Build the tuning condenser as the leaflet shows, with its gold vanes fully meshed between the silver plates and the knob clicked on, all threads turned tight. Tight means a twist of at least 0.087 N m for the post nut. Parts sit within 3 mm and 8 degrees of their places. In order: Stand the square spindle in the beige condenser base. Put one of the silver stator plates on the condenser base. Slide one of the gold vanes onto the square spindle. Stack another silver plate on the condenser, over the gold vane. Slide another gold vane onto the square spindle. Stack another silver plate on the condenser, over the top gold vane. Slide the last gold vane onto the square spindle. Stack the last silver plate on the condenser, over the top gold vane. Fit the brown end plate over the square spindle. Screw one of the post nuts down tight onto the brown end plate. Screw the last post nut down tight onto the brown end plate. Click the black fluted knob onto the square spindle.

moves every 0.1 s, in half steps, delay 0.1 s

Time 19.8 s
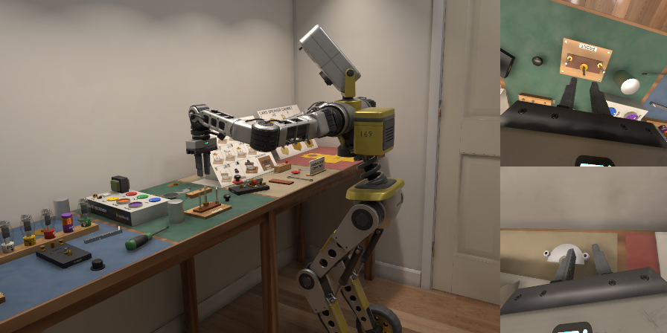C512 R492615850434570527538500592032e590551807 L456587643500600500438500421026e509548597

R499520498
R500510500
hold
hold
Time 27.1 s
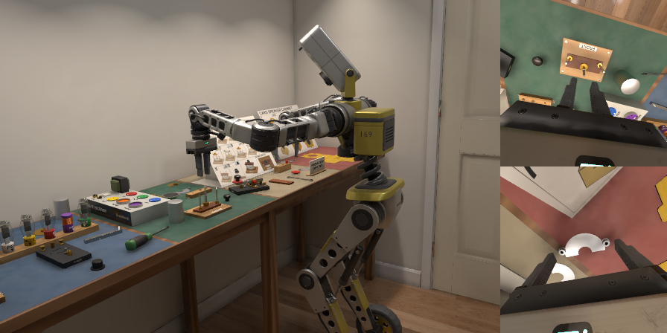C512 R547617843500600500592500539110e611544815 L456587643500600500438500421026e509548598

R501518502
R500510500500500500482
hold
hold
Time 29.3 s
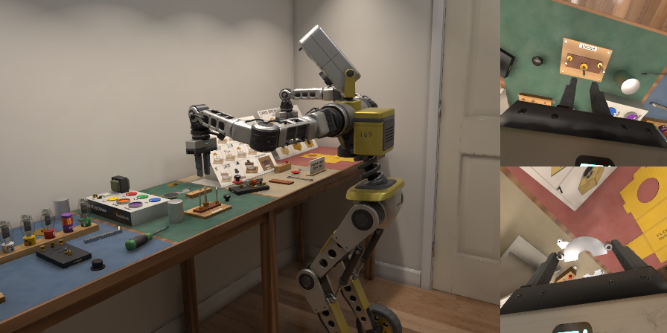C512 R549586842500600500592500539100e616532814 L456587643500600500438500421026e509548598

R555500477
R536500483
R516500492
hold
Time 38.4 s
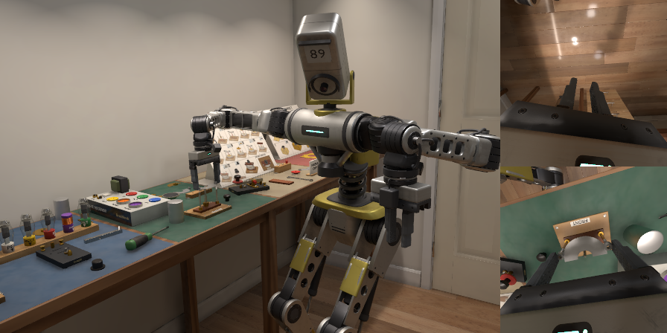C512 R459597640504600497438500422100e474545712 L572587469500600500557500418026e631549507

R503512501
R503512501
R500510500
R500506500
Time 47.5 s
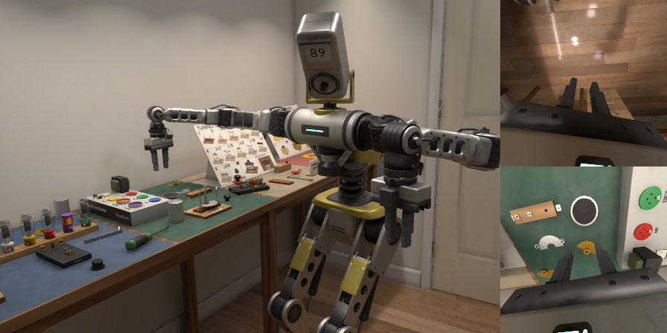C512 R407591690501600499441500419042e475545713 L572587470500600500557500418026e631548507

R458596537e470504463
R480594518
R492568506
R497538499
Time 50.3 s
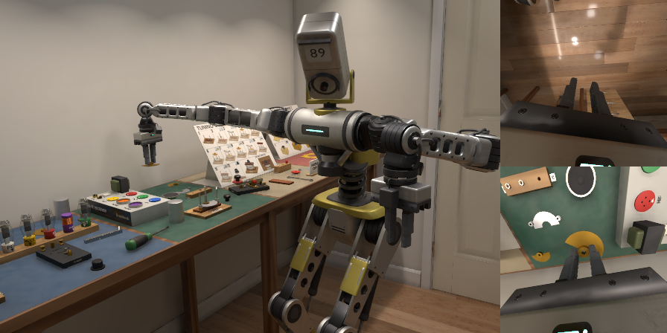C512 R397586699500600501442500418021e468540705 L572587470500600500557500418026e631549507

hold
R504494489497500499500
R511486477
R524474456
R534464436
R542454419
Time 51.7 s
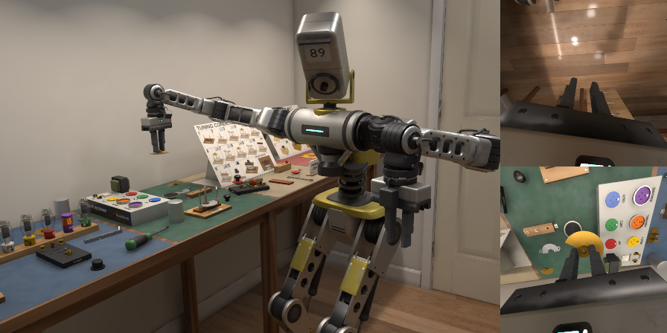C512 R413569668500600499442500418021e470537706 L572587469500600500557500418026e631549507

hold
B499500499
B491500492
B478500480
R503498505 L501498502 B463501467
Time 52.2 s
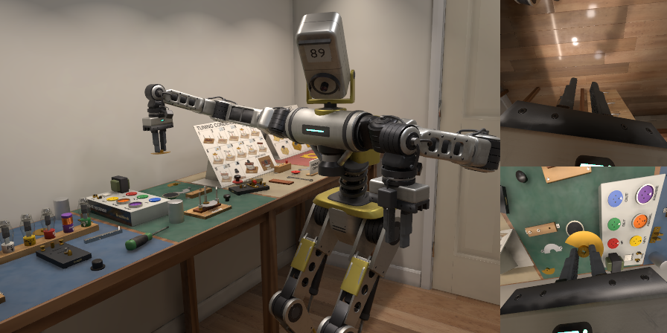C512 R415569671501600500441500419021e471537708 L571587471500600500556500417026e631549507

B451502456
L499498503 B443503450
R503498503 B441503448
B445503450
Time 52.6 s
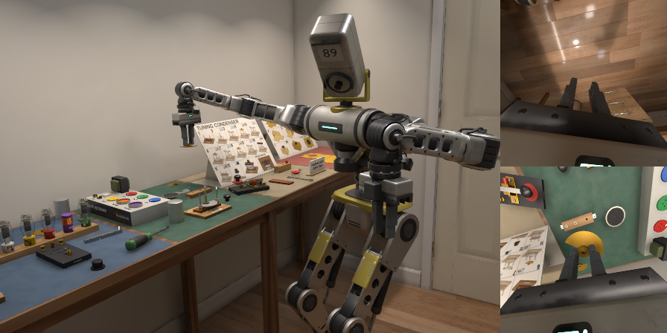C512 R441569705500600499431500428021e498537730 L568587485500600500544500410026e632549512

B453502456
R497500497 B464501467
R496500495 L499502498 B479500481
L501502497
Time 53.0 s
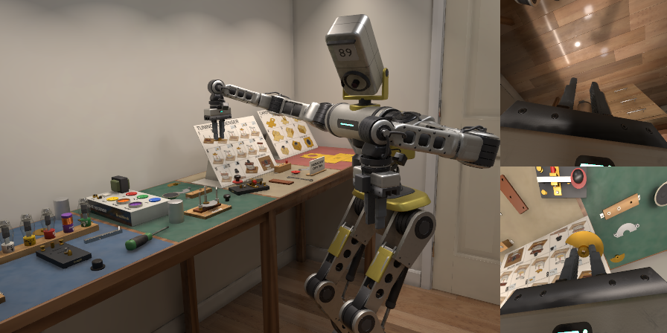C512 R467568731500600499423499437021e530537751 L567587497500600500533500406026e634549517

R496502495502500499500
hold
hold
hold
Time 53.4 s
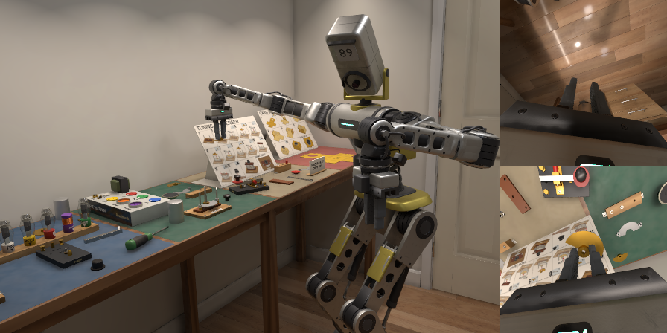C512 R467569731500600500422500437021e532537752 L567587497500600500533500406026e634549517

hold
R499504483500496500500
R496508462500488500500
R489514428500478500500
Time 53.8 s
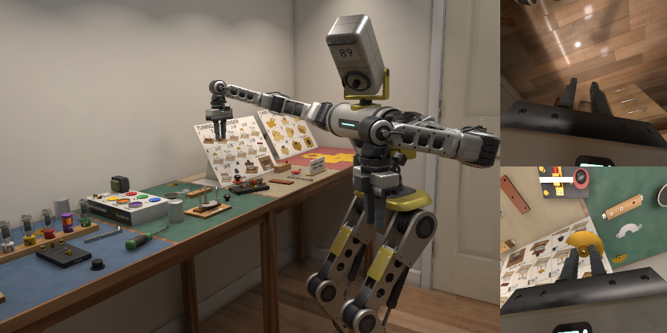C512 R467569728500600500424500435021e532537752 L567587497500600500533500406026e634549517

R486520398500470500500
R485524381500466500500
R484524375500462500500
R483526373500462500500
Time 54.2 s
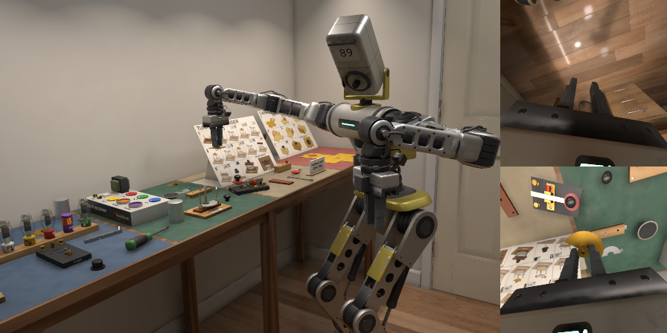C512 R464574707500600500440500420021e525535746 L567587497500600500533500406026e634549517

R483526371498462501500e449482431
R483526373498462501500
R483524373498462501500
R483526373498462501500
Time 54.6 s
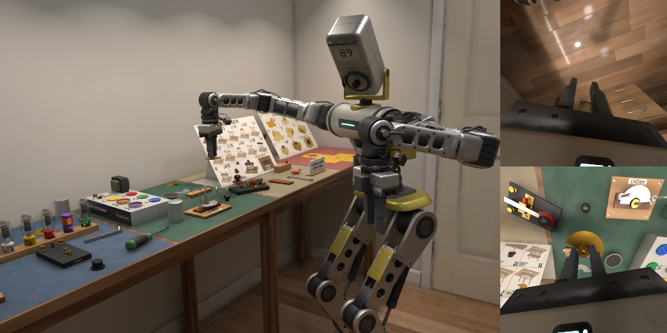C512 R461579679500600500465500406021e514532731 L567587497500600500533500405026e634549517

R484526375500464500500
R484524380500464500500
R485524390498468501500
R488532417498476501500
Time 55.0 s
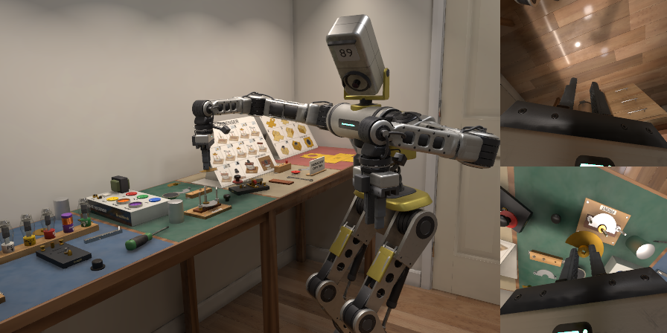C512 R457585653501600500492500400021e505532710 L567587497500600500533500406026e634549517

R493538446501484502500
R497536475501492502500
R499528494
R498516501
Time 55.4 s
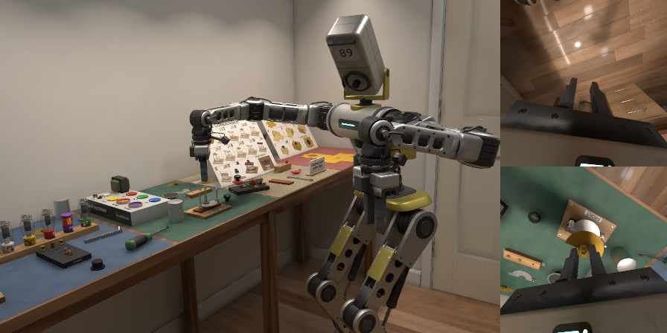C512 R456592642500600500502500400021e502536698 L567587497500600500533500405026e634549517

hold
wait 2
R502502499
R503506497499498498500
R501508497
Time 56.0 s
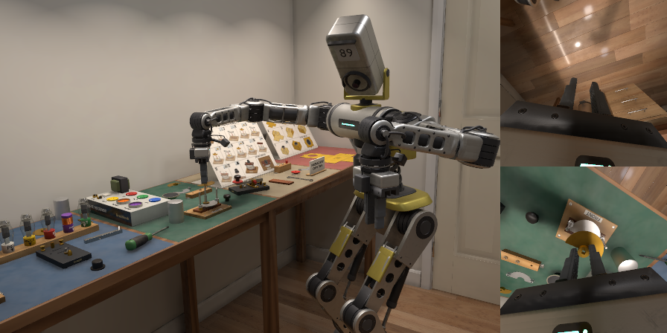C512 R456594642500600500502500400021e502537698 L567587497500600500533500406026e634549517

R500508500
R500508500
R500510500
hold
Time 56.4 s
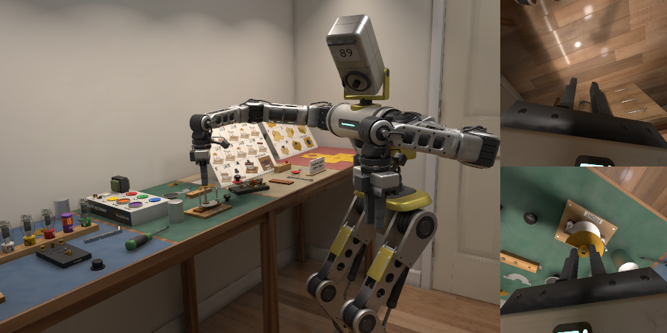C512 R456596642501600500503500400021e502538698 L567587497500600500533500406026e634549517

hold
R500500500
hold
R500502500
R500514500
R500526500
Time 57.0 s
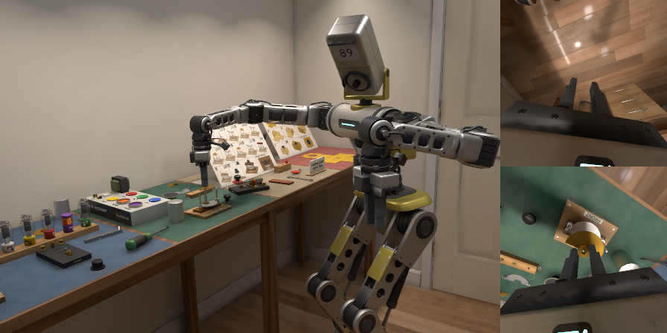C512 R456597642501600500503500400021e502539698 L567587497500600500533500406026e634549517

R500532500e499508498
R500530500
R500524500
R501518502
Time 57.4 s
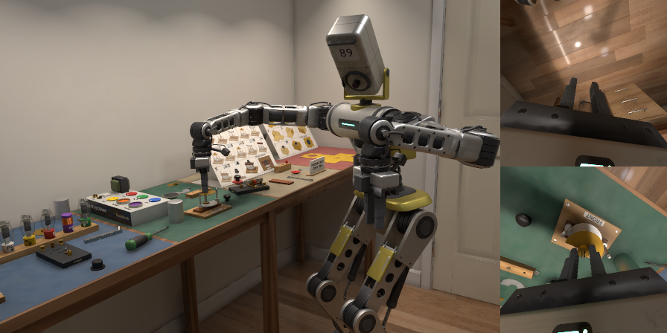C512 R456603642501600500503500400021e502541697 L567587497500600500533500405026e634549517

R500510500
hold
hold
hold
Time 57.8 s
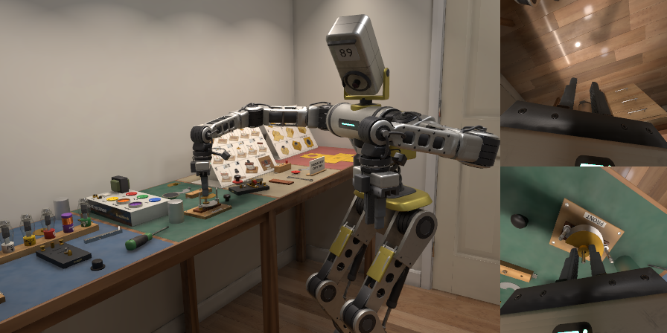C512 R456606642501600500503500400021e502542697 L567587497500600500533500405026e634549517

hold
hold
R500498500
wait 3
R500510500
R500518500
R500524500
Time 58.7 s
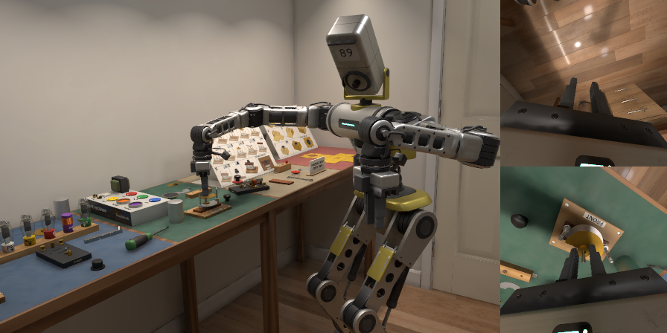C512 R456606642500600500503500400021e502542697 L567587497500600500533500406026e634549517

R500522500
R500518500
R499510498
R500504500
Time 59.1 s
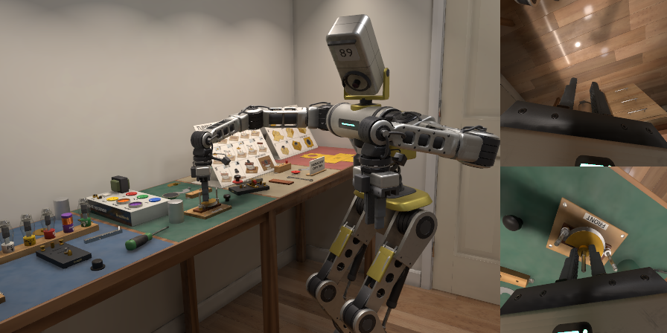C512 R456611642501600500503500400021e502544697 L567587497500600500533500406026e634549517

hold
R500500500
hold
R500500500500500500513
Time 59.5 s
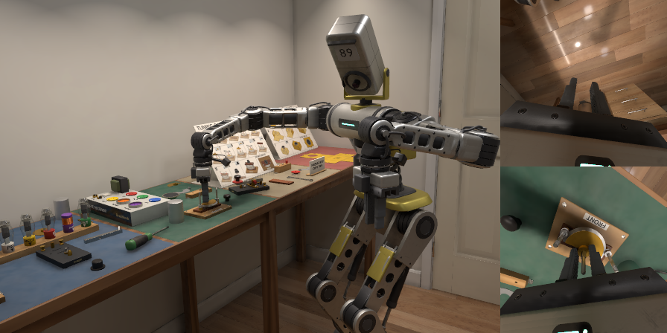C512 R456611642500600500503500400021e501545697 L567587497500600500533500406026e634549517

hold
hold
R500500500
R500498500
R500484500
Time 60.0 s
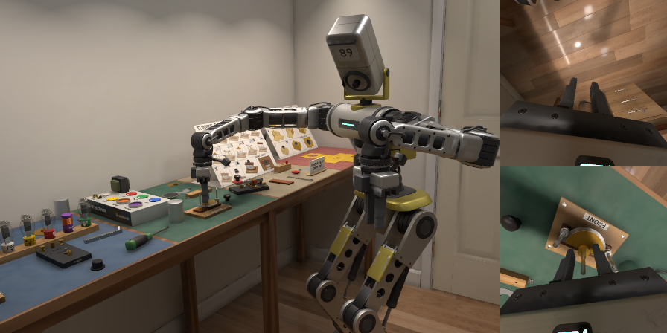C512 R456611642500600500503500400034e501545697 L567587497500600500533500406026e634549517

R500462500
R500426500
R501398502500502500500
R509382511500512500500
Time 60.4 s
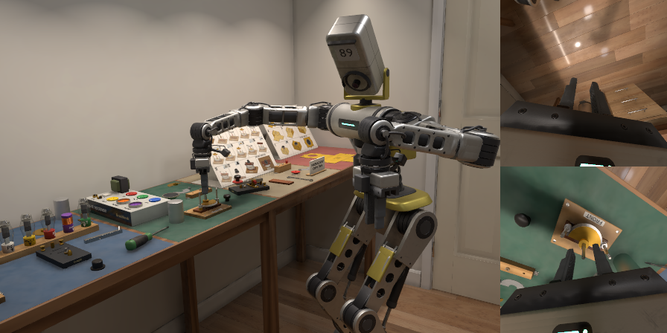C512 R456600642500600500503500400034e502541698 L567587497500600500533500406026e634549517

R522386523500524500540
R537412542500542500540e517452556
R551444558500560500540e523464578
R560474569500570500540
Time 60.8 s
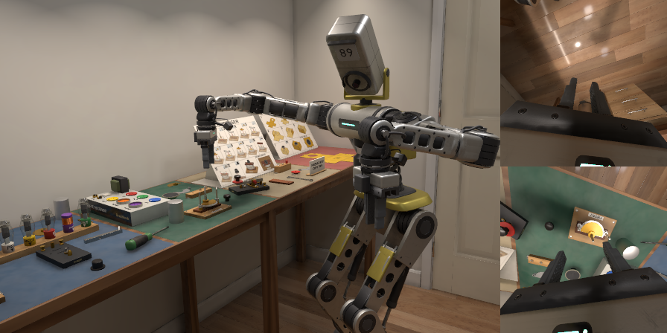C512 R462578649500600500479500402079e504530705 L567587497500600500533500405026e634549517

R565494574500574500500
R565502574501576497500
R563502575501576497500
R563502575499576498500
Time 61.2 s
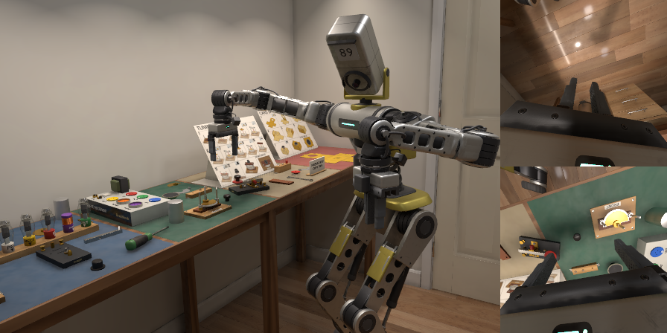C512 R476576664500600500431500427110e511528724 L567587497500600500533500405026e634549517

R565502574500576500500
R565502574502576499500
R564502572502576499500
R565502574499576498500
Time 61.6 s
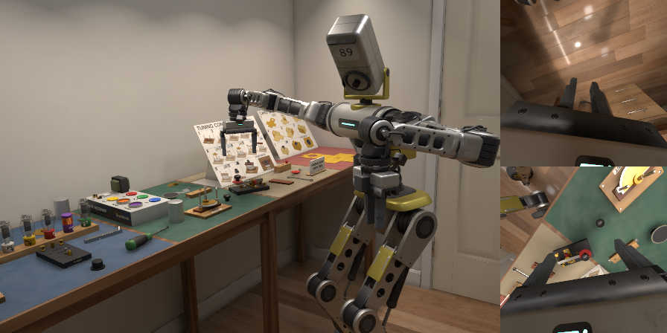C512 R489577680500600500403500475110e521532741 L567587497500600500533500406026e634549517

R563500575499576498500
R563500575500576500500
R561500575502576499500
R559500576501576497500
